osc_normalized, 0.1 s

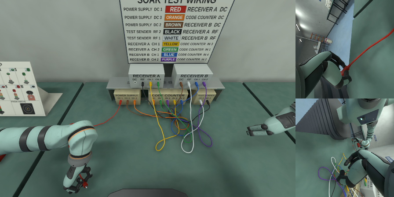R 332 -353 200, 31 12 -94, -34 94 1, 9, tips 15 24 90, 15 55 92, 5 37 62. L 201 223 50, -20 -27 -94, 80 -61 1, 1, tips 14 -28 90, 16 -47 92, 6 -38 54. Base. Head 0 39. Camera 150 -1 555, 68 0 -73, 0 -100 0

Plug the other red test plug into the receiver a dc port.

[0.000, 0.000, 0.000, 0.000, 0.000, 0.000, 0.80, 0.000, 0.000, 0.000, 0.000, 0.000, 0.000, 0.000, 0.000, 0.000, 0.062, -0.034, 0.041, 0.001, -0.011, 0.116, 1.00, 0.000, 0.000, 0.000, 0.000, 0.000, 0.000, 0.000, 0.000, 0.000, 0.000, 0.000, 0.000, 0.000, 0.000]
